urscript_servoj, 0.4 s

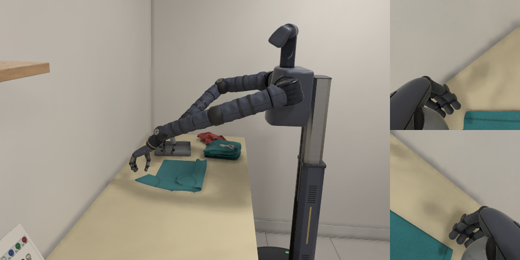R joints 80 32 -117 75 44 -39 80, 654 -204 66, 0 0 -100, 100 -5 0, 32, tips 15 23 124, 21 70 125, 4 71 125, -12 71 122, -27 73 109. L joints 70 3 -101 26 68 -35 38, 751 95 66, 0 0 -100, -100 5 0, 32, tips 15 -23 124, 21 -70 125, 4 -71 125, -12 -71 122, -28 -73 109. Torso joints 794. Base. Camera 391 1872 726, 5 -97 -24, -100 -6 3
servoj([1.3891, 0.5533, -2.0457, 1.3057, 0.7636, -0.6823, 1.3989]) # right
rq_move(169) # right
set_thumb([0.015, 0.023, 0.124]) # right
set_index([0.021, 0.070, 0.125]) # right
set_middle([0.004, 0.071, 0.125]) # right
set_ring([-0.012, 0.071, 0.122]) # right
set_little([-0.027, 0.073, 0.109]) # right
servoj([1.2283, 0.0438, -1.7648, 0.4591, 1.1825, -0.6032, 0.6695]) # left
rq_move(169) # left
set_thumb([0.015, -0.023, 0.124]) # left
set_index([0.021, -0.070, 0.125]) # left
set_middle([0.004, -0.071, 0.125]) # left
set_ring([-0.012, -0.071, 0.122]) # left
set_little([-0.028, -0.073, 0.109]) # left
set_torso([0.794])
set_base([0.000, 0.000, 0.0000])

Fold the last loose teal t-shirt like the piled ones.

servoj([1.4086, 0.5624, -2.0464, 1.3263, 0.7770, -0.6950, 1.3920]) # right
rq_move(168) # right
set_ring([-0.013, 0.071, 0.122]) # right
servoj([1.2515, 0.0706, -1.7849, 0.5196, 1.1706, -0.6205, 0.7134]) # left
set_thumb([0.015, -0.023, 0.125]) # left
set_index([0.021, -0.071, 0.126]) # left
set_torso([0.758])
set_base([0.000, 0.000, 0.0003])
